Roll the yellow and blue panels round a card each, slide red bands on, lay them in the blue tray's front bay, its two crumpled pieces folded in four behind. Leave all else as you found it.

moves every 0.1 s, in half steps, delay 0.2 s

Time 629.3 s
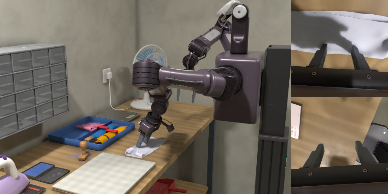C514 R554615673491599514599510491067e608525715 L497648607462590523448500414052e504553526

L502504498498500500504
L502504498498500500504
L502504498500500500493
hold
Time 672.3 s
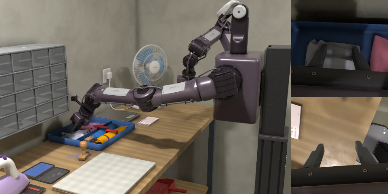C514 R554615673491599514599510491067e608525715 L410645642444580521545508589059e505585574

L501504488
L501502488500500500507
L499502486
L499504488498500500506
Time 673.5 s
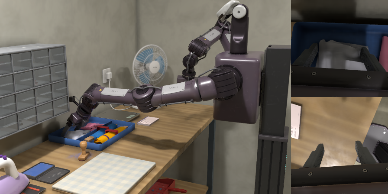C514 R554615673491599514599510491067e608525715 L407645637444580521545508589099e504584572

L499502488
hold
L501502492
hold
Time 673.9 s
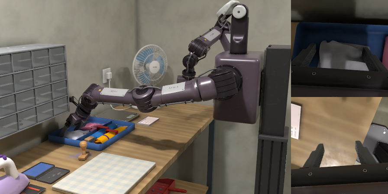C514 R554615673491599514599510491067e608525715 L407645636444580521545508589099e504584571

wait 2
L504496496504500502500
L501494494511500507500
L501490494513500511500
L504486498515500511500
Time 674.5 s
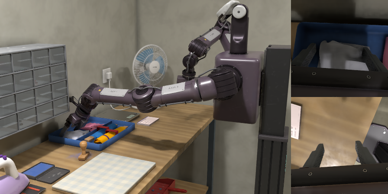C514 R554615673491599513599510491067e608525715 L407645636443579523545506589099e503587566

L506484501513500511500
L508488503509500507500
L508490505
L507492507
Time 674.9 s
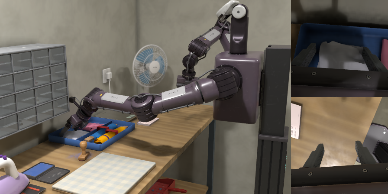C514 R554615673491599514599510491067e608525715 L407642636437572530544501590099e503591557

L507494507500500502500
L509496507
L511496507
L511496507
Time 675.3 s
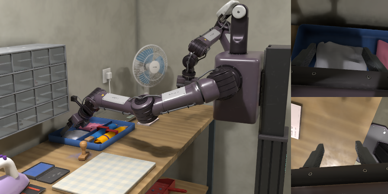C514 R554615673491599514599510491067e608525715 L408641638437571531544501590099e503591557

L509496507
L509496507500502500503
L508494505498500500500
L508492503494500501500
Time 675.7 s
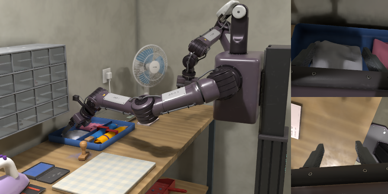C514 R554615673491599514599510491067e608525715 L410641640437571531544501590099e503592558

L508490505494500499500
L506490503494500499500
L506490503494500499500
L506490503494500501500
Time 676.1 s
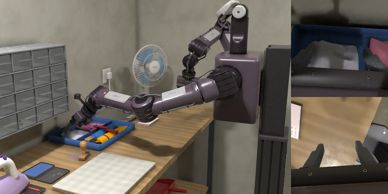C514 R554615673491599514599510491067e608525715 L411640641437572528544504590102e503590560

L508490503494500501500
L508492503494500499500
L506492503494500499500
L506490503494500499500
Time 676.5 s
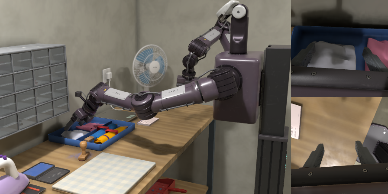C514 R554615673491599514599510491067e608525715 L412638642437574525545508589102e503588563

L506490503494498501503
L508490503496498500500
L508492503496500498500
L508490501496500498500
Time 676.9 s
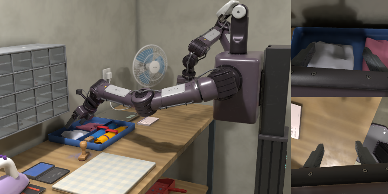C514 R554615673491599514599510491067e608525715 L413636644437575521544512589102e503587566

L508490501496500498500
L508488503494500499500
L506488503494500499500
L508490501496498498500
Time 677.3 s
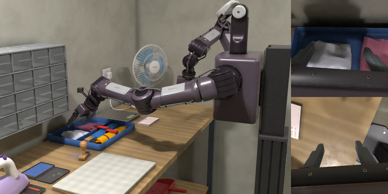C514 R554615673491599514599510491067e608525715 L414635644439577518544514589105e503584569

L508490501496498498500
L508490501496500498505
L508490499494500499500
L508490499494500499500
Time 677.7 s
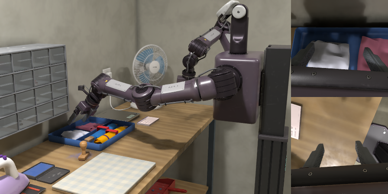C514 R554615673491599514599510491067e608525715 L415633646439578515544517588105e504582572

L506488501496500498500
L506488499496498498500
L508488497494498499500
L508488499
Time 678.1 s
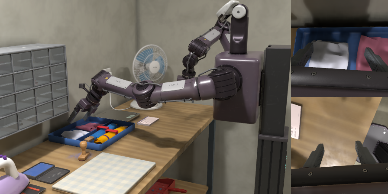C514 R554615673491599514599510491067e608525715 L416631646440579512544520588110e504580576

L508488499496500500500
L508488499494500501500
L508488499494500499500
L508488499496498498500
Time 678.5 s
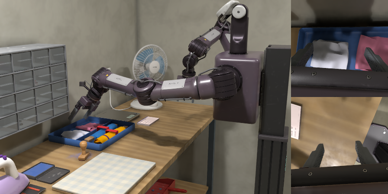C514 R554615673491599514599510491067e608525715 L418628646441580508543523587110e505578578

L508488499496498498500
L508488497494500499500
L508490497494500499500
L508492499
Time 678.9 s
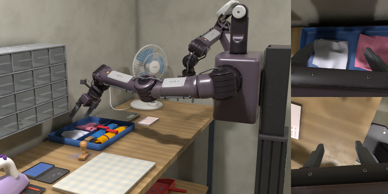C514 R554615673491599514599510491067e608525715 L419626647442581504543526586110e506575582

L506494498
hold
hold
hold
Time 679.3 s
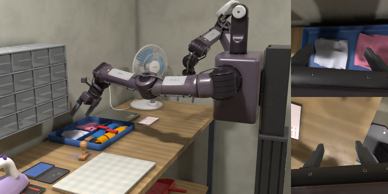C514 R554615673491599513599510491067e608525715 L419625647442582503543528586110e507574583

L511494493
R502498498502500500503 L521486486
L536476477504498498500
R502498496500500500506 L546468472506498496500
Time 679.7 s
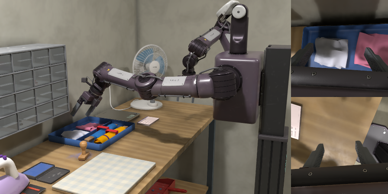C514 R554615673491599514599510491067e608525715 L421624646442581503543528586110e506575580

L538474475504500498500
L525482484
L517490491502500498500
L515490491
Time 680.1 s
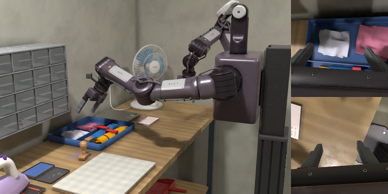C514 R554615673491599514599510491073e608525715 L429619642443582505543525587110e503578573

L517490489502500498500
L517488489
L516482495502500502500e495490492
L516480503504502502500e489450483
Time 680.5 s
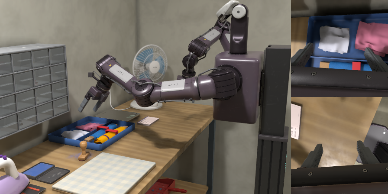C514 R554615673491599514599510491073e608525715 L432617640444583506543523587110e503579571

R502498498500500502505 L519486488502500498500e484422473
L535482463504498496500e484420449
R502500498500500500511 L556476451506500496500e488428431
L566474446508500495500e496436424
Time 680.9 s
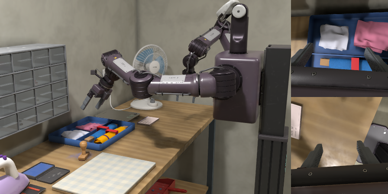C514 R554615673491599514599511491073e608524715 L436613638444582508544521588110e500565563

R502498498500500500518 L568474446507500493500e502448428
L568474448507500493500e508452429
R500498500502500500507 L566474450508500495500e512458433
L564478448508500497500e516464432
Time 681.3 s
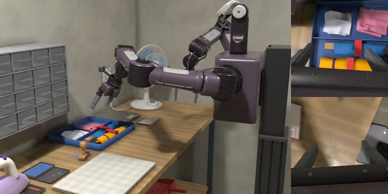C514 R554615673491599514599510491092e609525715 L451608626447584513544514589110e500553546

R502498498500500500505 L562482445508500497500e520468430
L561486443508502499500e528464425
R502500498500500500503 L561488443508502501500e536462425
L559490441508500501500e542464424
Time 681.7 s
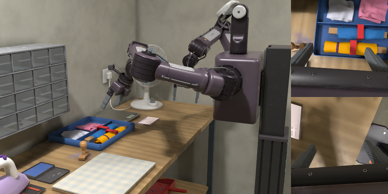C514 R554615673491599514599510491104e608525715 L464604614448584518544508589110e505545529

L557492441508500501500e546472426
L556494445508502499500e546480432
R502498500500500500503 L550494452506502499500e539498439
L535494465504500500500e525508460
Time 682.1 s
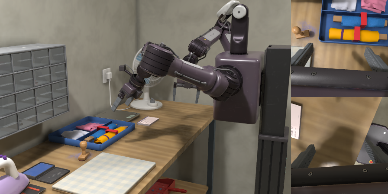C514 R554615673491599514599510491107e608525715 L477603602447582524545503589110e516538513

L522498478502500500500e514510477
hold
L504498498500500500500
hold
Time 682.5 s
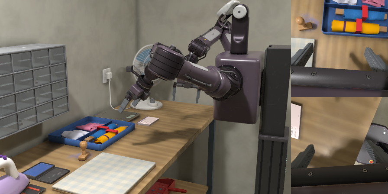C514 R553615673491599514599510491110e608525715 L482602596447581526545501589110e520540506

L502498500
hold
hold
L500498502
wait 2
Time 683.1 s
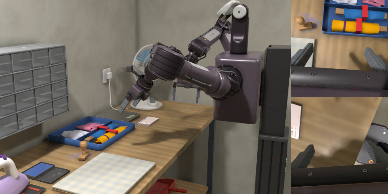C514 R553615673491599514599510491110e608525715 L482602596447581526545501589110e520540506

hold
hold
hold
hold
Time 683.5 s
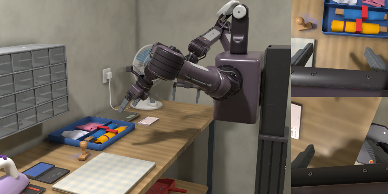C514 R553615673491599514599510491110e608525715 L482602597447581526545501589110e520540506

hold
hold
hold
hold
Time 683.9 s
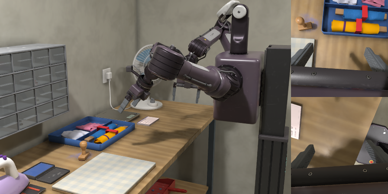C514 R553615673491599514599510491110e608525715 L482602597447581526545501589110e520540506

done
